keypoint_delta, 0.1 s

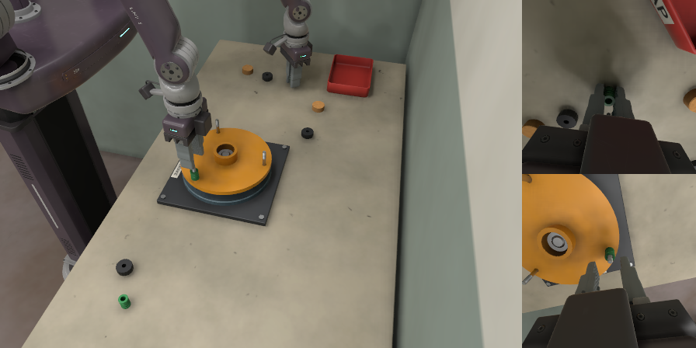R -143 613 631, 0 100 0, -34 0 -94, 33. L 94 720 1059, 0 100 0, 39 0 -92, 17. Base. Camera 737, 0 73 69, 100 0 0

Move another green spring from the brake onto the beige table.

R501522498500500500500500500 L500505500507500484494501515 B500500500
